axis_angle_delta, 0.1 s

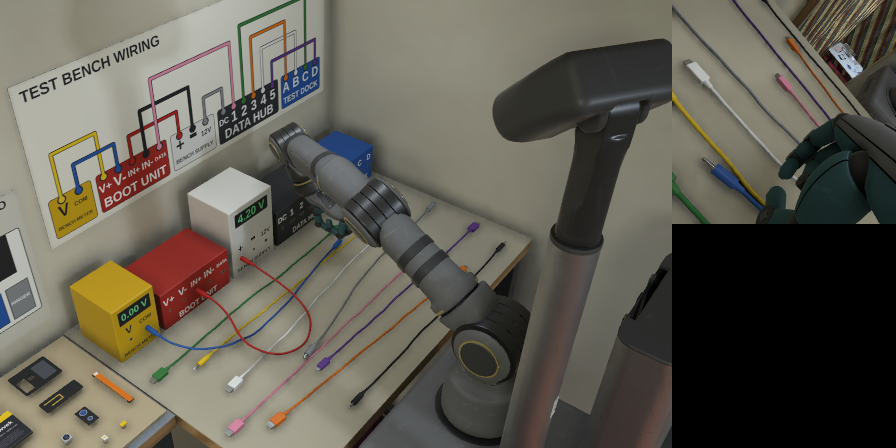R 503 -172 50, 15 -4 -99, -98 -11 -14, 3, tips 15 28 90, 15 51 92, 5 36 62. Base. Camera -226 787 995, 48 -64 -61, -79 -61 2

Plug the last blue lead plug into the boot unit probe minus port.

position: 0.3 -1.1 -1.9; rotation: 0.03 -0.30 0.95 8.0; gripper: 0.3; thumb: 0.0 0.0 0.0; index: 0.0 0.0 0.0; middle: 0.0 0.0 0.0
base: 0.0 0.0 0.0
